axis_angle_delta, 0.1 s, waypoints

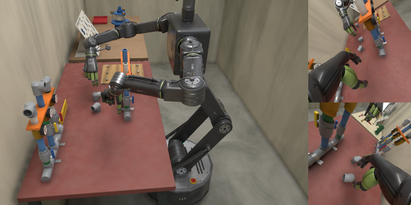R 523 -49 912, -1 1 -100, -4 100 1, 53, tips 15 13 125, 24 81 125, 6 81 125, -10 40 66, -21 39 60. L 398 302 972, -1 -1 -100, -44 90 0, 64, tips 15 -7 124, 24 -86 125, 7 -86 125, -10 -40 66, -21 -39 60. Base. Camera 331 1327 1702, -9 -82 -57, -100 10 2

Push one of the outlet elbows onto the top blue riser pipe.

right position: 0.8 0.2 -4.3; rotation: -0.06 -0.22 0.97 4.2; gripper: 5.3; thumb: 0.0 0.1 0.0; index: 0.0 0.0 0.0; middle: 0.0 0.0 0.0; little: 0.0 0.0 0.0
left position: 0.0 -0.1 0.0; gripper: 6.4; thumb: 0.0 0.0 0.0; index: 0.0 0.0 0.0; middle: 0.0 0.0 0.0; ring: 0.0 0.0 0.0; little: 0.0 0.0 0.0
base: 0.0 0.0 0.0
